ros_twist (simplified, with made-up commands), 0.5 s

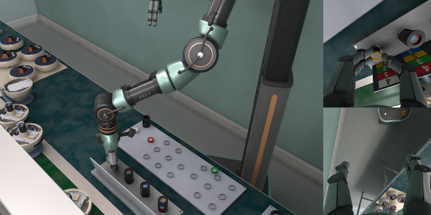R 433 -237 266, 0 0 -100, 0 100 0, 126, tips 0 -75 146, 12 74 147, -12 74 147. L 404 480 41, 0 0 -100, -44 90 0, 16, tips 0 18 145, 12 -16 146, -12 -16 147. Base. Camera 61 1229 893, 18 -77 -61, -97 -23 1

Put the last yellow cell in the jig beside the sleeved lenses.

right_twist: {linear: {x: 0.000, y: 0.000, z: 0.000}, angular: {x: 0.00, y: 0.00, z: 0.00}}
right_gripper: {position: 0.126}
right_thumb: {thumb_x: 0.000, thumb_y: 0.000, thumb_z: 0.000}
right_index: {index_x: 0.000, index_y: 0.000, index_z: 0.000}
right_middle: {middle_x: 0.000, middle_y: 0.000, middle_z: 0.000}
left_twist: {linear: {x: -0.005, y: -0.006, z: -0.005}, angular: {x: 0.06, y: -0.11, z: 0.00}}
left_gripper: {position: 0.002}
left_thumb: {thumb_x: 0.000, thumb_y: 0.000, thumb_z: 0.000}
left_index: {index_x: 0.000, index_y: 0.000, index_z: 0.000}
left_middle: {middle_x: 0.000, middle_y: 0.000, middle_z: 0.000}
cmd_vel: {linear: {x: 0.000, y: 0.000}, angular: {z: 0.000}}
